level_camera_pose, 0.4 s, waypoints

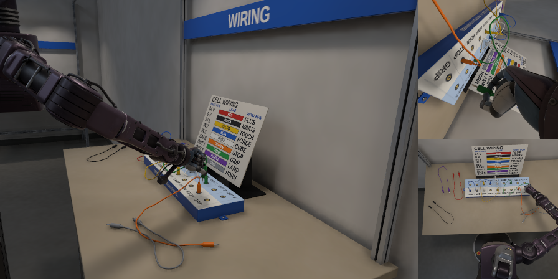R 3 334 900, 82 54 18, -21 -1 98, 1, tips 16 30 89, 15 49 90, 6 38 52, -8 36 47, -19 35 43. Base. Camera 481, 1 25 97, 100 -3 0
R501584475582554518479499598001t500500500i500500500m500500500r500500500l500500500 B500500500

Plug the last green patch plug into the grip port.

R504595478586548519478501598000t502516491i503485490m500500501
